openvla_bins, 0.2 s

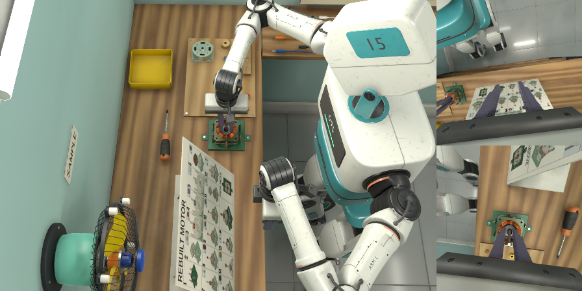R 27 -62 1731, 1 46 89, -100 -2 2, 20. L 127 179 1366, 0 46 89, -2 89 -46, 51. Base. Camera 1578, -1 -46 -89

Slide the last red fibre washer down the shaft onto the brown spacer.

128 122 116 128 128 128 40 128 128 128 128 128 128 101 128 128 128
